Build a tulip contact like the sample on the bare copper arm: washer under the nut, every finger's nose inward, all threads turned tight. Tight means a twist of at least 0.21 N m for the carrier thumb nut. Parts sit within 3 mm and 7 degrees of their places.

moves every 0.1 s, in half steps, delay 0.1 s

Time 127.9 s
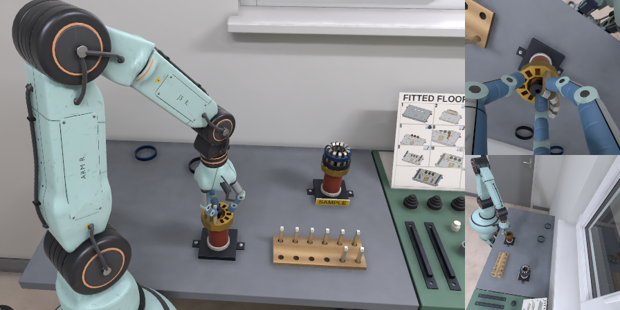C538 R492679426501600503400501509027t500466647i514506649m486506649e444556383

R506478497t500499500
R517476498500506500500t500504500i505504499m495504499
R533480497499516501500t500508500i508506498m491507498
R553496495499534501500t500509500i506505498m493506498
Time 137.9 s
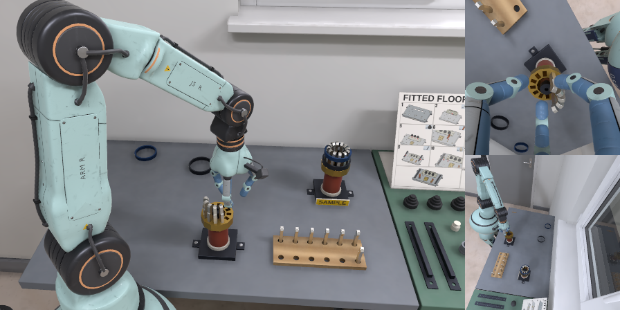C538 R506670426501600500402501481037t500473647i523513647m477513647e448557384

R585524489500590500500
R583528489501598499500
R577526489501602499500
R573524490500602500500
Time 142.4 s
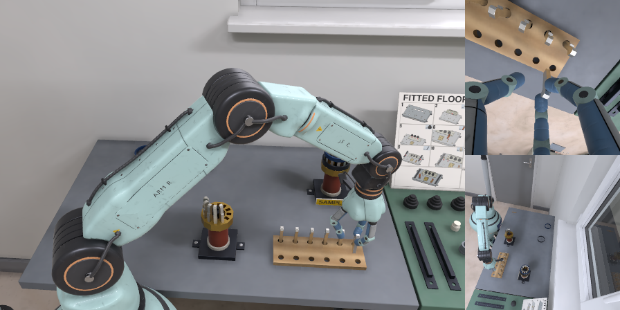C538 R574693417500600500597500477025t500466647i512505648m487505649e499584395

R397456516500576500500
R392456515501586501500
R392456515501594501500
R393458514501598501500
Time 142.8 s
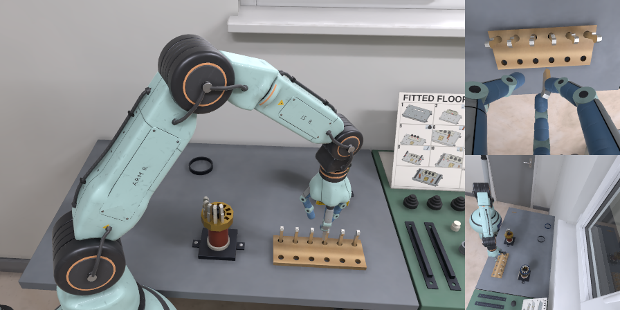C538 R552683420502600501569499427025t500466647i512505648m487505649e481570394

R393458514503600503500
R392456515503598503500
R393456517503594503500
R395458515501588501500
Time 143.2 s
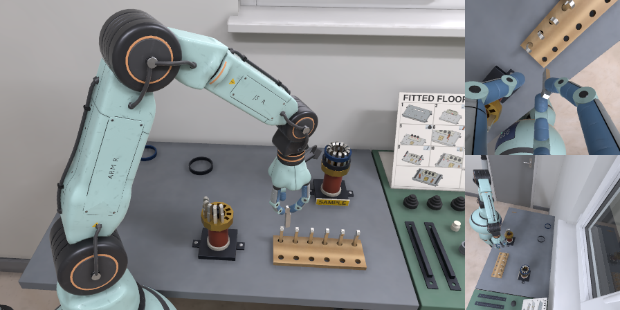C538 R531675423502600501512501401025t500466647i512505648m487505649e466563391

R400462516501578501500
R407472515503562503500
R420486514501546504500
R443510512500528503500
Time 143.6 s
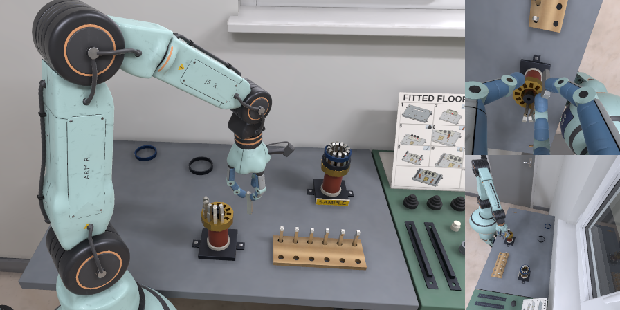C538 R507667427503600502452503412025t500466647i512505648m487505649e445556382

R460530510500516503500
R479534506
R490530504500502500500
R497518503
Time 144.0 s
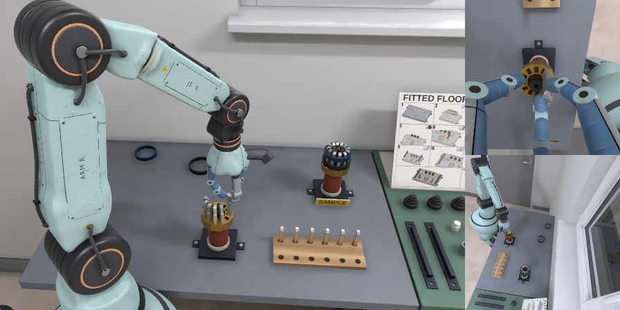C538 R500672428502600501443502418025t500466647i512505648m487505649e445556383

hold
hold
hold
R499500501500502503500
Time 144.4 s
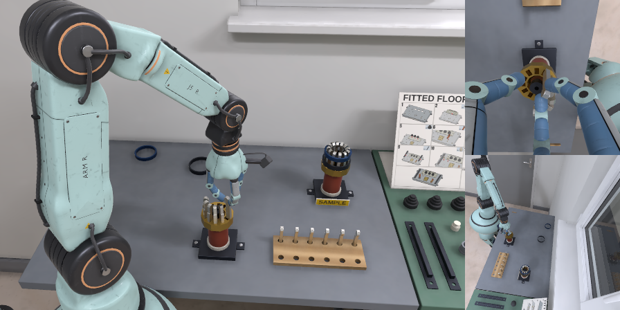C538 R499674429502600501443502418025t500466647i512505648m487505649e446557384

R494502503500504503500
R493504507497506503500
R494504505
R497506503
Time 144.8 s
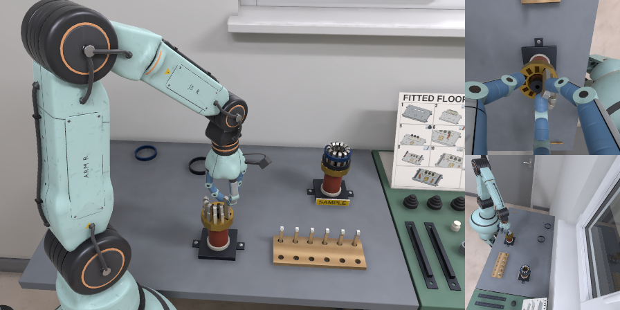C538 R498675429500600500440500420025t500466647i512505648m487505649e447557385

R500506500
R500506500
R500506500
R500508500
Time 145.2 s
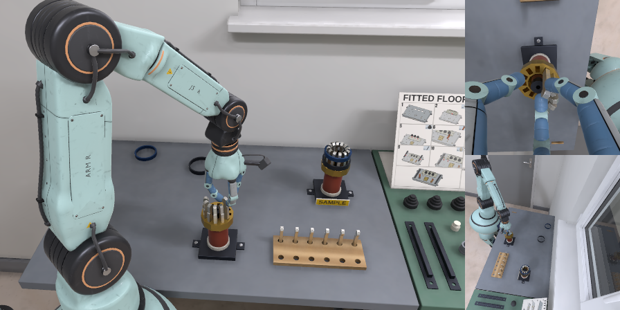C538 R498676429500600500440500420025t500466647i512505648m487505649e448557386

R500510500
R500512500
R500510500
R500510500
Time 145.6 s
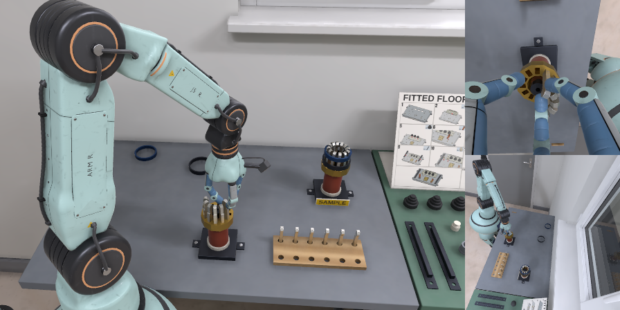C538 R498678430500600500440500420025t500466647i512505648m487505649e449558387

R500508500
hold
hold
Rm507499498
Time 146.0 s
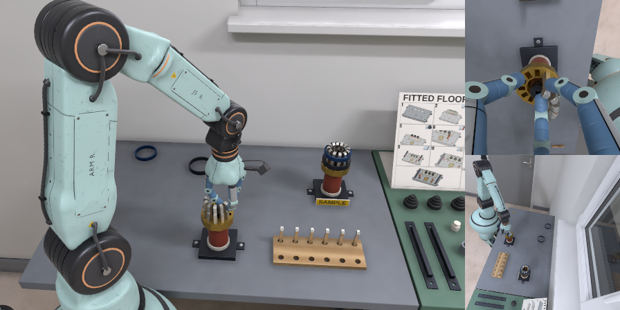C538 R498680430500600500440500420025t500466647i512505648m487505649e449558388

Ri497500499m503499499
Ri501500500m499500500
R500496500t500497500i502501500m498501500
R501484499500498500500t500496500i504502500m497503500
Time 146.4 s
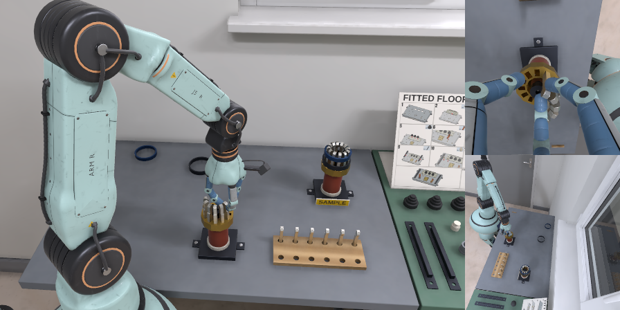C538 R498680430500600500440500420026t500466647i513505649m485505649e449558387

R504472499500494500500t500499500
R511464500500484500500t500504500i505504499m495504499
R524464502500470500500t500508500i509507499m492506498
R539482504500450500500t500509500i507506499m494505498
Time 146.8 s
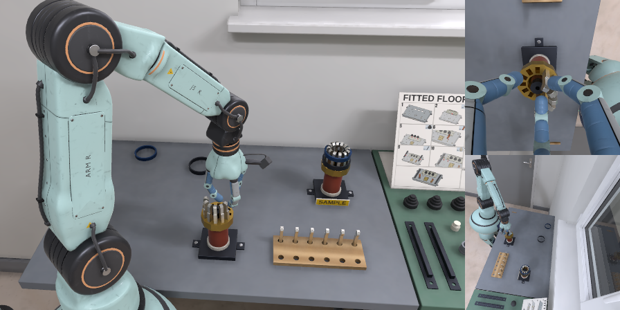C538 R500673430500600500447500415033t500466647i518508648m482509648e447557385

R554506505500432500500i504504499
R561528507500416500500
R563540507500404500500
R563542507499398499500
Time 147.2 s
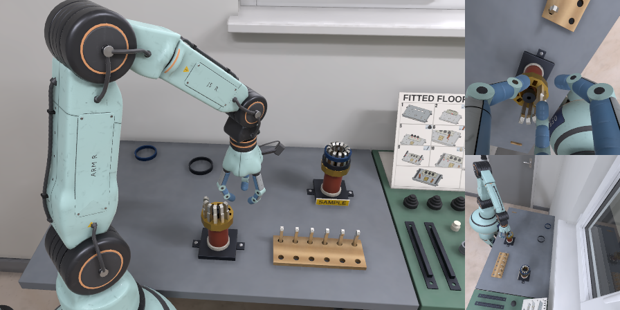C538 R511676431500600500499500400037t500474647i523513647m477513647e458560391

R561542507500396497500m501500500
R558544507501396499500
R555550507501398499500
R548560505501400499500
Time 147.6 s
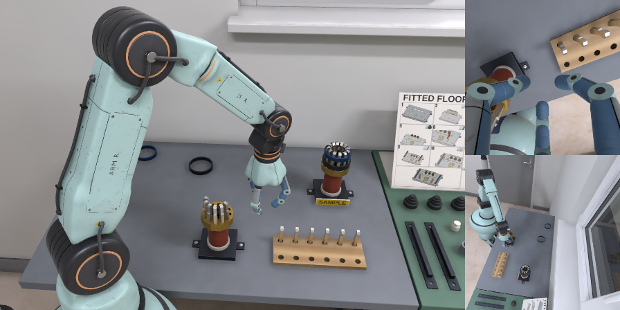C538 R525685432500600500569500428037t500474647i523513647m477513647e470567398

R538570503501404499500
R527576503500420497500
R514572501499444499500
R506554500500468500500
